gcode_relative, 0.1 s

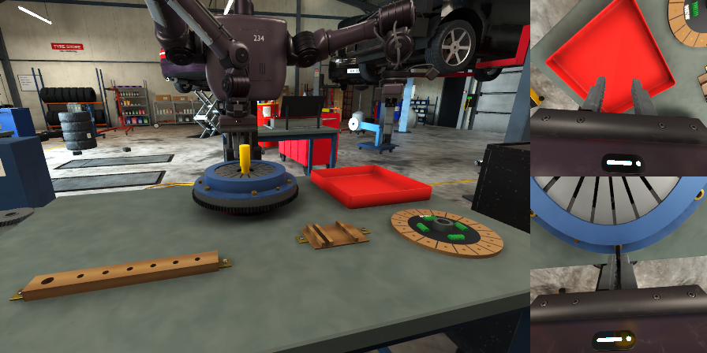R 271 -65 963, -4 0 -100, 0 -100 0, 5. L 433 347 1045, 0 0 -100, 77 -64 0, 37. Base. Camera 1073 -163 1135, -93 21 -29, 23 97 -1

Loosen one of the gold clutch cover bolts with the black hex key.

T1 G91 G1 X0.0 Y-0.5 Z-0.4 A0.0 B0.2 C5.4 S0.0
T2 G91 G1 X-0.3 Y-0.1 Z0.2
